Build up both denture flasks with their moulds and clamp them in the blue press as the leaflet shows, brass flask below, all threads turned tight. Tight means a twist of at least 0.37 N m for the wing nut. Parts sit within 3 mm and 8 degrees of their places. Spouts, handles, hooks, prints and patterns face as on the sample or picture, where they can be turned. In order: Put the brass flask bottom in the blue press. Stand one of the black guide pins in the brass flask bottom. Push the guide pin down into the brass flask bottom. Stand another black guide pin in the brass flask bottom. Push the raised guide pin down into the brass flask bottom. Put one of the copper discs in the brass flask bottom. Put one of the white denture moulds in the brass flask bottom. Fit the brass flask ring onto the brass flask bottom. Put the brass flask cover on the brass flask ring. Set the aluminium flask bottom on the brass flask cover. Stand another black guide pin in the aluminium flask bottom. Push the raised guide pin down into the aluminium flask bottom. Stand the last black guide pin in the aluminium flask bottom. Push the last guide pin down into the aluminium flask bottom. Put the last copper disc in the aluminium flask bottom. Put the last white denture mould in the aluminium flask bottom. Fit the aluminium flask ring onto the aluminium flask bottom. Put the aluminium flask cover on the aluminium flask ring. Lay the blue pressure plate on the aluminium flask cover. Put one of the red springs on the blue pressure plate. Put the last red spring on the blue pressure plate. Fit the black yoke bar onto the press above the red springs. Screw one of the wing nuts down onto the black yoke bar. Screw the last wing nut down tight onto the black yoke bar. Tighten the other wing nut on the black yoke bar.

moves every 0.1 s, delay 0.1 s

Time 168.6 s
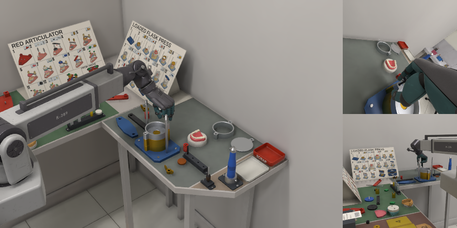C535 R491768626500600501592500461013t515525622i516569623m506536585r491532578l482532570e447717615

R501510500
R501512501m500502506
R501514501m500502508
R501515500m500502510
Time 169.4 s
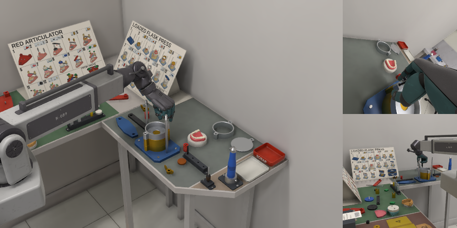C535 R491769626501600500592499461011t515525622i516569623m507534577r491532578l482532570e448718616

Rm499504517
Rm499505518
R499513500t500502500i500502500m499506515
R499505500t500504500i500499500m500504510
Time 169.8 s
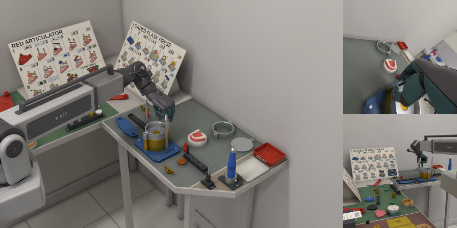C535 R491769626502600499592498461011t515525622i516569623m507533579r491532578l482532570e448718616

R500492500m500503508
R500473500i499498500m500502505
R500453499i499498500
R500444499i500498500
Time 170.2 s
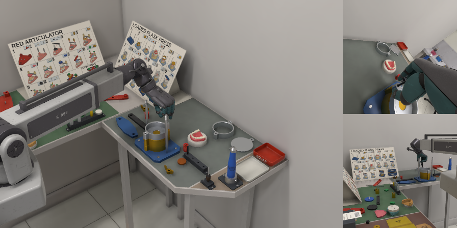C535 R491764626501600500592500461008t515529622i515568623m507536587r491532578l482532570e447713615

R501442498t500504499
R502442498500499500500t501513496i502489498m500499497r500499497l501500498
R504444496500496500500t499500500i500499500m499500500r500499500l500501501
R509457489500490500500t500505498i500495499m500500499r500499498l501500500
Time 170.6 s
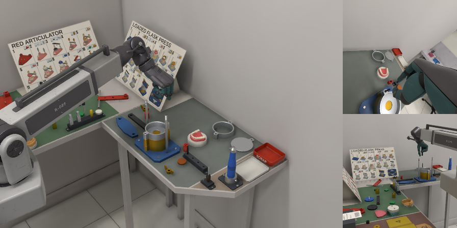C535 R491740626501600501592500461002t516534621i516564622m507536586r491532578l482532570e447694615

R513473483500485500500t499493502i499505501m500501502r500500501l500501502
R516491480500482500500l500500501
R516505480500481500500
R516516480500480500500i500501500
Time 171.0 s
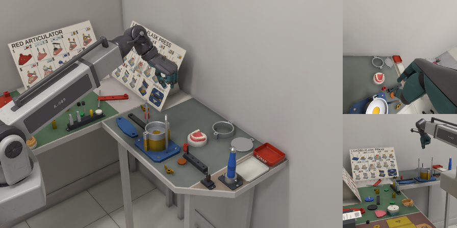C535 R495727620500600501598500480004t515532621i515565623m506536587r491531578l482532570e450683605

R516522480500481500500
R516524480500481499500
R515526480500480499500
R515526480500480500500
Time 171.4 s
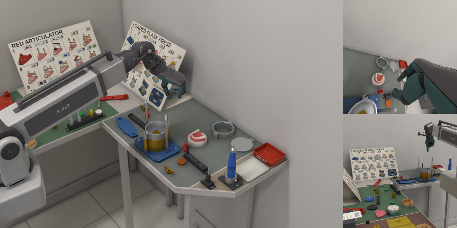C535 R501736612500600501600500508007t515530622i515565623m506537587r491531579l482532571e455690591

R516526480500481500500
R516526480500481500500
R515528480500481500500
R515534480500481500500
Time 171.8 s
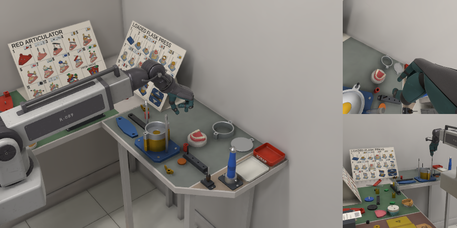C535 R507746604500600500593500536007t515530622i515565623m506537587r491531579l482532571e462699578

R514541482500482500500
R511548487500487500500
R507549493500493500500
R503540497500497500500
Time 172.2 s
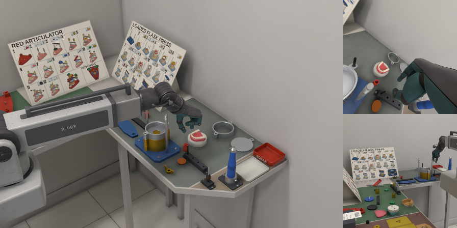C535 R513763597500600501582500558007t515530622i515565623m506537587r491531579l482532571e470713568

R501527499
R500514500
hold
hold
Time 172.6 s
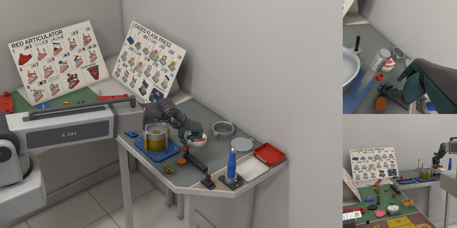C535 R513775596500600501580500560007t515530622i515565623m506537587r491531579l482532571e471723567

hold
R501507500
R500514500
R500517500
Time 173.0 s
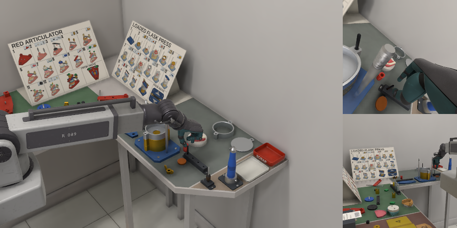C535 R513777596500600501580500560007t515530622i515565623m506537587r491531579l482532571e471724567

R501515500
R501510500
hold
hold
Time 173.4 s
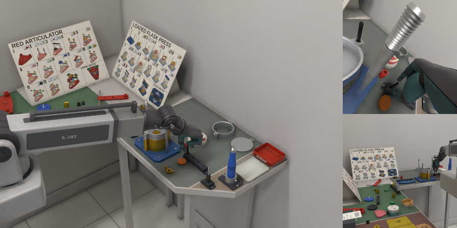C535 R513783596500600501580500560007t515530622i515565623m506537587r491531579l482532571e471729567

hold
Rt506510500i505491499
hold
Ri504492499
hold
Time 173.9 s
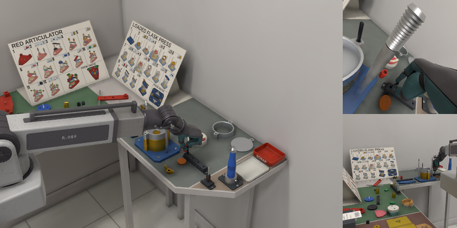C535 R513782596500600501580500560000t520538622i520558622m506537587r491531579l482532571e471729567

Ri501497499
Rt501503500i501496499
Ri501494498
Rt500505499i499492498
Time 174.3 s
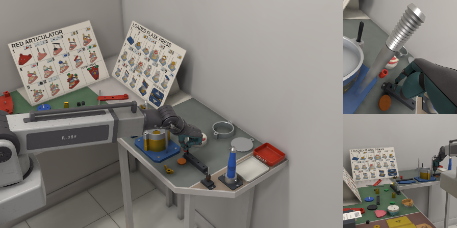C535 R513782596500600501580500560000t521538623i522556621m506537587r491531579l482532571e471729567

Rt500505498i498489497
Rt500507496
hold
hold
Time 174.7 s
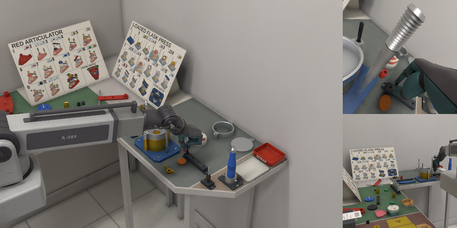C535 R513782596500600501580500560000t520537623i521553620m506537587r491531579l482532571e471729567

hold
hold
Rt501505500i501505502
Rt501508500i502508502
Rt501510499i502509502
